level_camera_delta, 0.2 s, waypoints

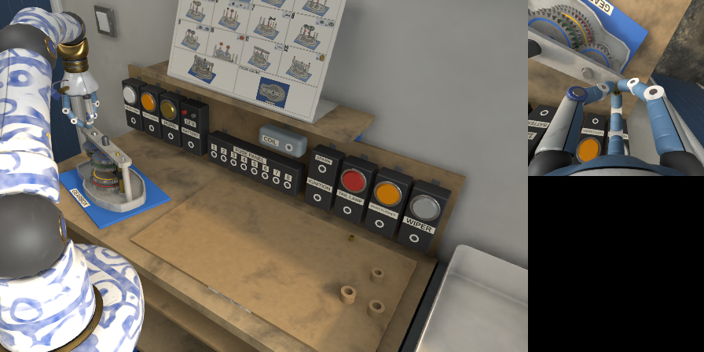R -454 522 1018, 0 100 0, -66 0 75, 8, tips 0 -11 146, 12 5 146, -11 7 146. Base. Camera 685, 4 55 84, 100 -7 0

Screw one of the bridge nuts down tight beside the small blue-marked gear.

R501499502500554500492t500510495i486494492m511492494 B500500500
